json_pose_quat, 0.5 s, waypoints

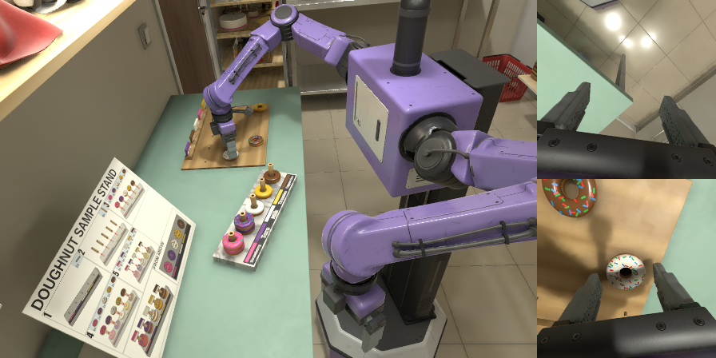R 492 -310 48, 0 0 -100, -19 98 0, 70. L 334 440 171, 0 0 -100, -34 94 0, 94. Base. Camera 472 741 780, -7 -76 -65, -98 18 -10
{"right": {"position": [0.492, -0.310, 0.048], "rotation": [0.001, 0.094, -0.996, -0.001], "gripper": 0.070}, "left": {"position": [0.334, 0.440, 0.171], "rotation": [0.001, 0.174, -0.985, -0.001], "gripper": 0.094}, "base": [0.000, 0.000, 0.000]}

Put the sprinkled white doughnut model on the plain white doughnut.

{"right": {"position": [0.493, -0.312, 0.023], "rotation": [0.001, 0.099, -0.995, -0.001]}, "left": {"rotation": [0.000, 0.174, -0.985, -0.001]}, "base": [0.000, 0.000, 0.001]}
